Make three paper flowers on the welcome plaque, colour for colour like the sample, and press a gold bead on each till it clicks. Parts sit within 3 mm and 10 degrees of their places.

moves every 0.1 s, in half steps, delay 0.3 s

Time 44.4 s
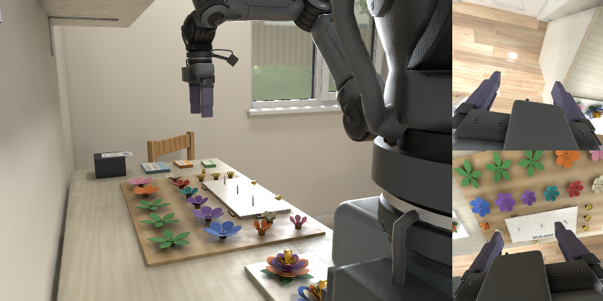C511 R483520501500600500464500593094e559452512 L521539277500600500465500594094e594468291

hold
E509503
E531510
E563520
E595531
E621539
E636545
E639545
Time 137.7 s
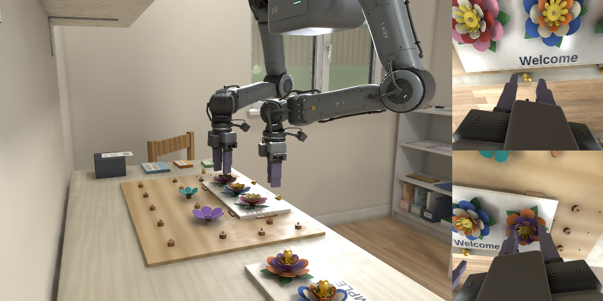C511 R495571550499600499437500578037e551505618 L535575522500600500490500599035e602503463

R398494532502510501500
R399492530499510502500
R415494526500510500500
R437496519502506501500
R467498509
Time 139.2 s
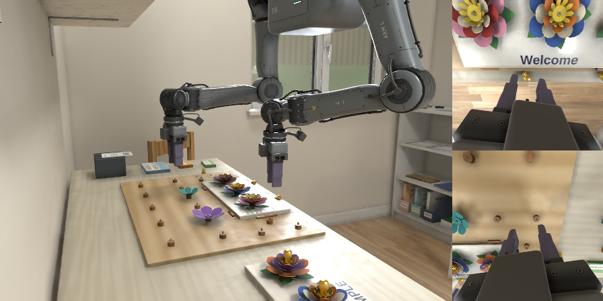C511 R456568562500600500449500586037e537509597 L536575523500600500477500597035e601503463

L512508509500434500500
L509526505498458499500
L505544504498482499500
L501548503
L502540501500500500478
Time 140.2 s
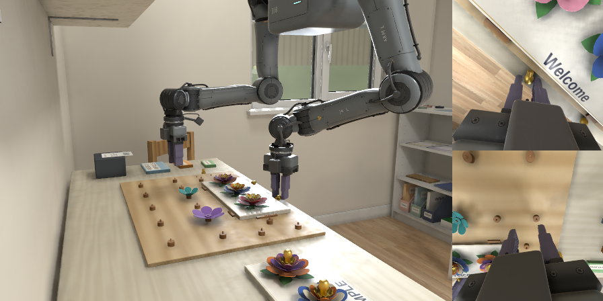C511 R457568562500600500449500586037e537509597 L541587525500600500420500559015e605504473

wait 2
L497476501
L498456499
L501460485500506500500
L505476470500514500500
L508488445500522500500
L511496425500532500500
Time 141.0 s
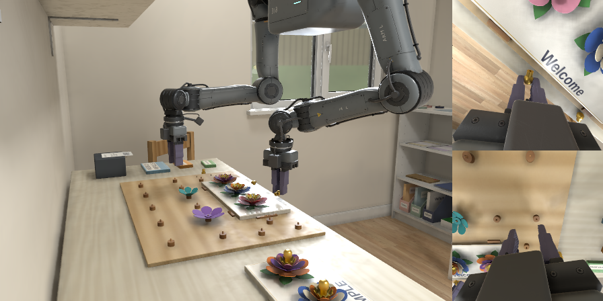C511 R456568562500600500449500586037e537509597 L540582525500600500420500560014e603504469

L512500411500538500500
L512502406500540500500
L511502404500542500500
L509500403499542502500
L510500405499538502500
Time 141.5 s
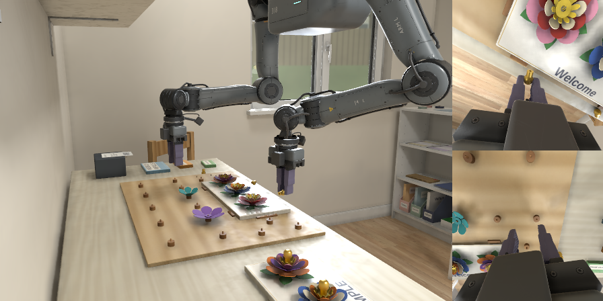C511 R457568562500600500449500586037e537509597 L543578509500600500437500578014e616497465

L511502414498534499500e522488545
L509510437498526499500
L505518459498516499500
L502526484
L498528495500502500511
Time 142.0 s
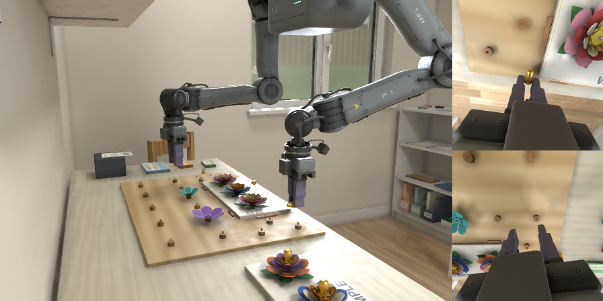C511 R457568562500600500449500586037e537509597 L546579484500600501470499595014e630490479

L498518499
hold
hold
hold
hold
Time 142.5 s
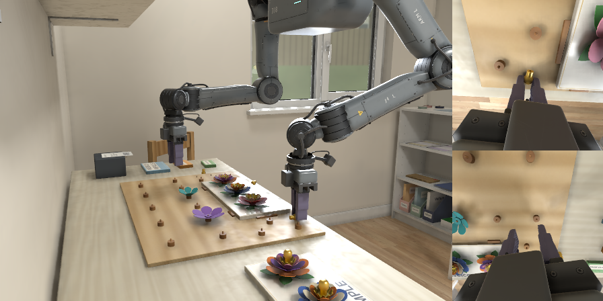C511 R456568562500600500449500586037e537509597 L546585479500600500477500597014e628492479

L500496500
L500480500
L498464499500500500504
L488464498
L477472493
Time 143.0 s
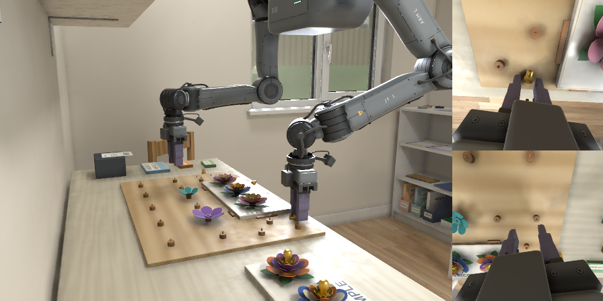C511 R457568562500600500449500586037e537509597 L546584479500600500477500597025e628492479

L464480493
L462486492
L476494495
hold
hold
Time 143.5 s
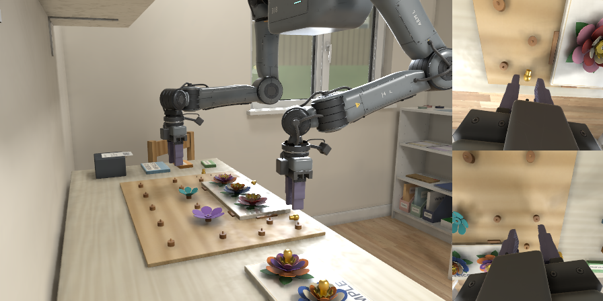C511 R457568562500600500449500586037e537509597 L542576478500600500477500597029e627493485

hold
hold
L500520500500500500496
L500540500
L499542497
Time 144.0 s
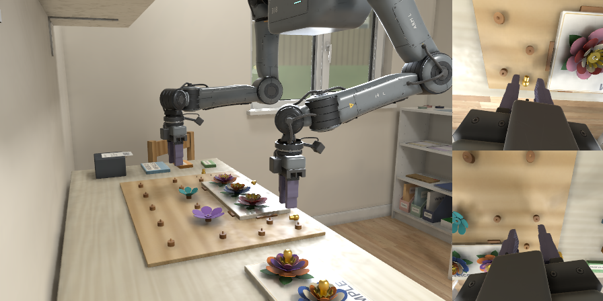C511 R456568562500600500449500586037e537509597 L539575477500600500477500597029e624495486

L498534499
L499518502
L500506500
hold
L500500500500500500474
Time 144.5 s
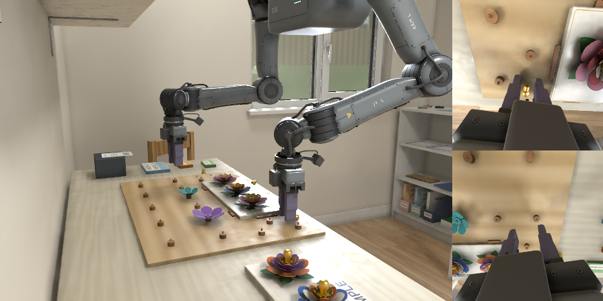C511 R456568562500600500449500586037e537509597 L539584477500600500477500597025e622496481

hold
hold
hold
hold
hold
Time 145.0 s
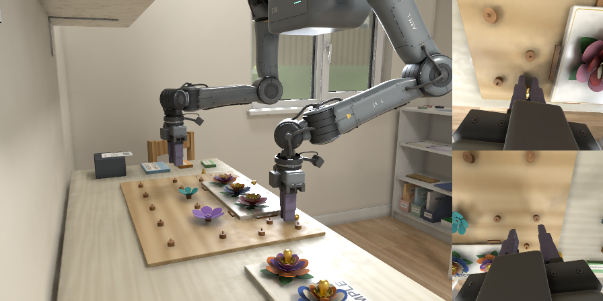C511 R457568562500600500449500586037e537509597 L539584477500600500477500597010e622496481

R511494481490498515490 L500480500
R526488459479498533500e538494593 L500458500
R543484443470496540500e530480646 L500442504
R549480431463494542500e512462667 L493432508501500503500
R558476419454490538500e509456640 L479446511507502526500
R568474417448486532500 L464470516515502557500e543462567
R571472420447482523500 L454482521519502575500e546456547
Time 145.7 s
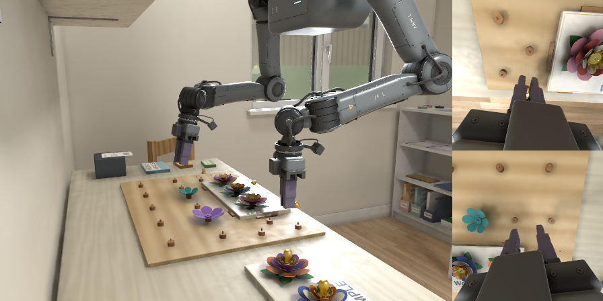C511 R463565553477596483447502585027e542507615 L538574477500600500477500597010e624495486

R569470419448480514500 L446482524521502581500
R566470420449480504500e518488515 L435480535529504582500
R570470422448480495500 L427476545539510579500
R562474432455482489500 L418474554547512567500
R552480447466484487500 L414474559553512548500
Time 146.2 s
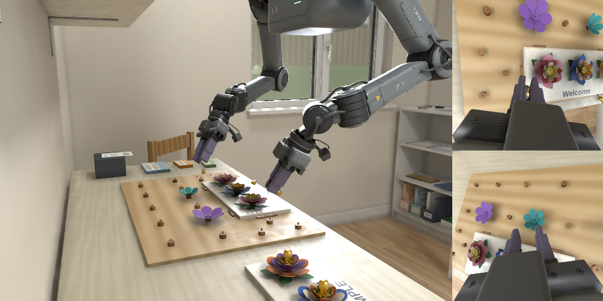C511 R481558531464571439433526570027e549498637 L526566483446582516487473596010e633487499

R528488470479490492500 L413478561553508518500
R510496491 L416484558552500486500
L436490544554486465500
R500500500 L463496525558470454500
L478500513562462449500
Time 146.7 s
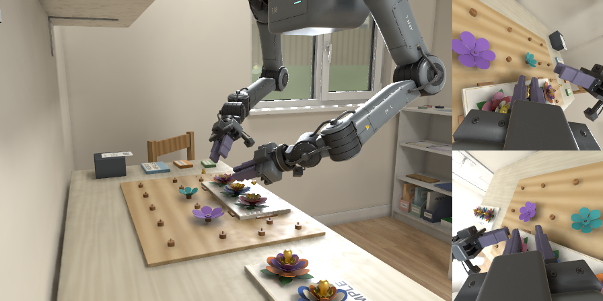C511 R494553517478550416429550549027e549498637 L504560498421539547510433573010e621496491

L481500512562460449500
L479498511561460450500
L481498512561460450500e464502544
L483500511553466456500e466502539
L486500510541474464500e478504518
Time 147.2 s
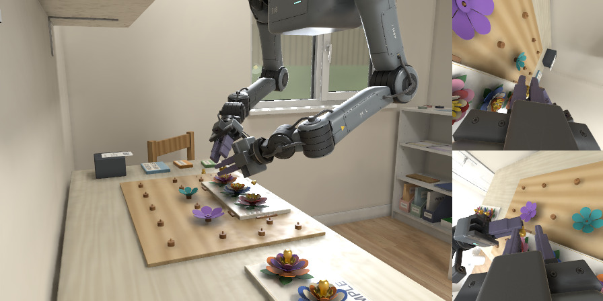C511 R494553517478550416428550549027e549498637 L494559505425545548459411521010e609501500

L493500506526484478500e491502501
Le500500496
hold
hold
hold
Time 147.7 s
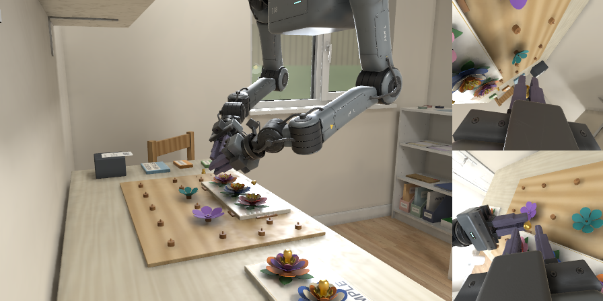C511 R494553517478550416428550549027e549498637 L491559507429550549434429476010e603501507

R495506485
R489512472
R489514468
R492514476 L498500499502500501500
R497508486
hold
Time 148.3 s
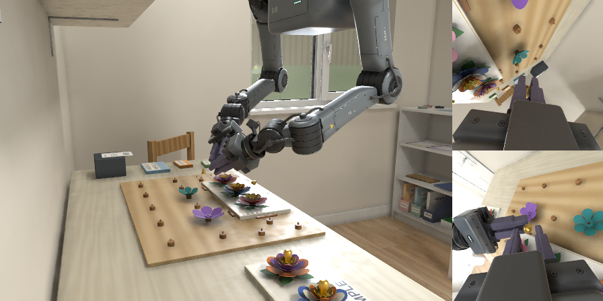C511 R493554514478550416428550549027e548500634 L491559507429550549434429476010e603501507

hold
R499500502500500500472
R500500500
hold
hold
hold
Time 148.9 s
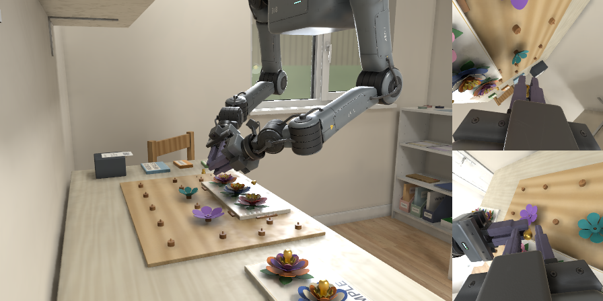C511 R491556510478550416428550549027e546501631 L490559507428550549434429475010e603502506

hold
L500500500500500500516
hold
hold
hold
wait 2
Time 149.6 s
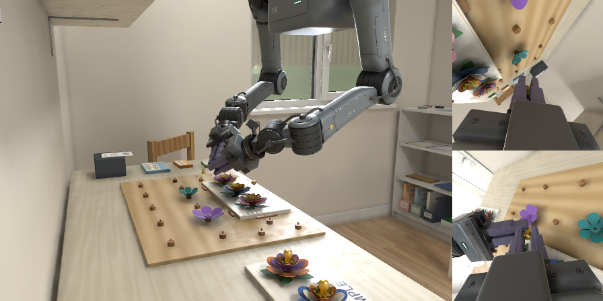C511 R492556510478550416428550549015e547501631 L490559507428550549434429475010e603502506

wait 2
R502494511 L520486486
R507488520 L541474471496502500500
R518492515508500495500 L543482465469510508500
R520500503517502489500 L530492466442522517500
R525508490525504484500 L523498468429528518500
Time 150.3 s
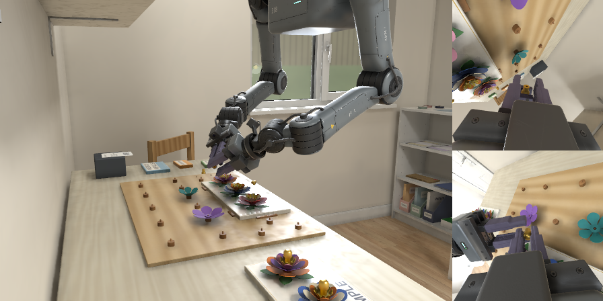C511 R491555511478550416428550549015e547501632 L492557506428550549434429475026e604501506

R532516478533504480500 L522500465423530518500
R537520471543504478500 L526502459424530510500
R540520468546502479500 L531502452423530499500
R542522467548500480500 L535504447423532488500e536476507
R543522471549500482500 L540504445427532479500
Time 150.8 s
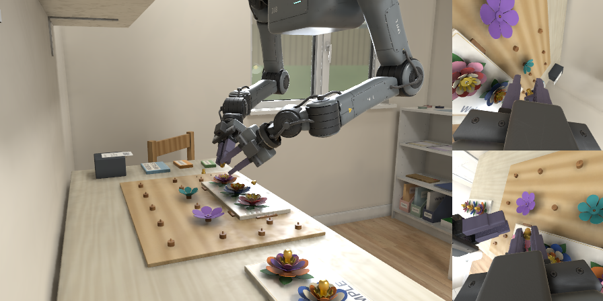C511 R498556511483567428435548559015e549502629 L501555496429562534444422528026e617496505

R537516475544500486500 L541502447440528471500
R531512480538498491500 L540502451455526466500
R529512481537498493500 L542502452464526459500
R527512480540498496500 L552502441475532448500
R527514480539498500500 L562500432487536437500
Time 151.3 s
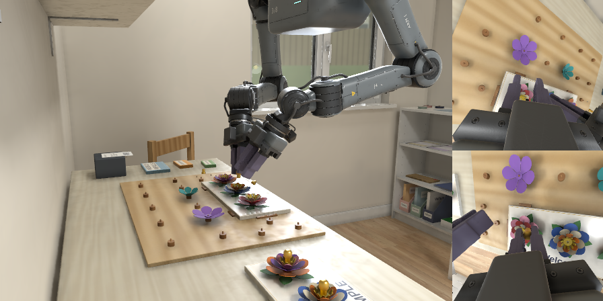C511 R509562502496593463443528577015e543508607 L511556482446584503455468583026e626491503

R519518488528498500500 L555498439498532444500e427538541
R513524494518498498500 L543498461508522456500e425530551
R510526497 L524500481509512476500e454518525
R503522497502500501500 L507500492e484506503
R500514500 Le497502497
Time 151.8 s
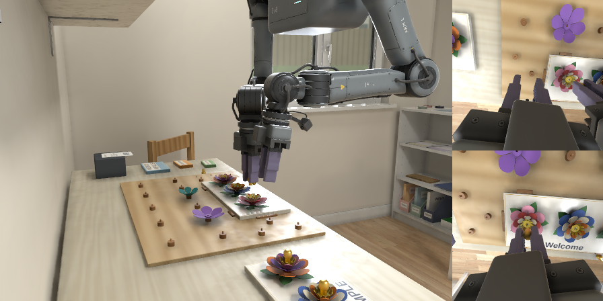C511 R516566497499600496442503582015e532508589 L525556466489599496477501597026e617498497

hold
R500500500
hold
hold
hold
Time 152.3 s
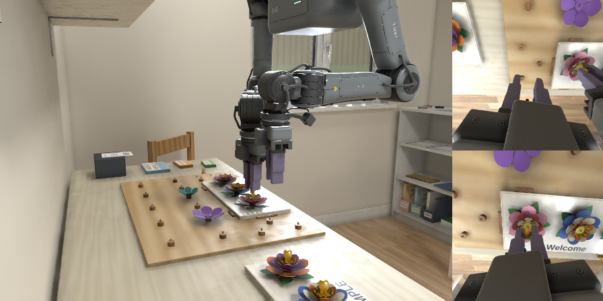C511 R517570497500600500442500581015e532508586 L528556464500600500482500598026e611500501

R500506500
R502510501
R502510501
R500510500
R500510500
R500510500
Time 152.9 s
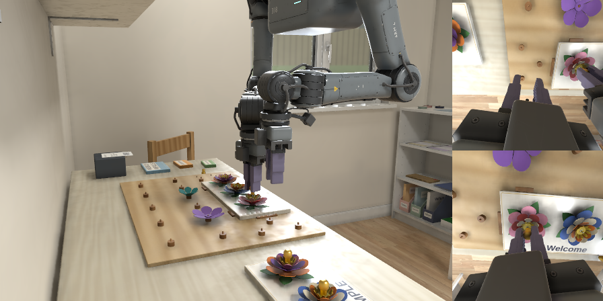C511 R518571497500600500442500581015e532508586 L528556464500600500482500598026e611500500

hold
R500502500
hold
hold
R500510500
